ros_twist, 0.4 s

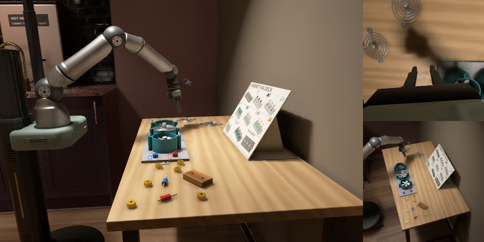R 640 231 107, 16 3 -99, 11 -99 -1, 33. Camera 559 -1179 374, 7 97 -23, 100 -7 -2

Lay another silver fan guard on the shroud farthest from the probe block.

twist: {linear: {x: 0.074, y: 0.232, z: -0.025}, angular: {x: 0.00, y: -0.15, z: 0.10}}
gripper: {position: 0.033}
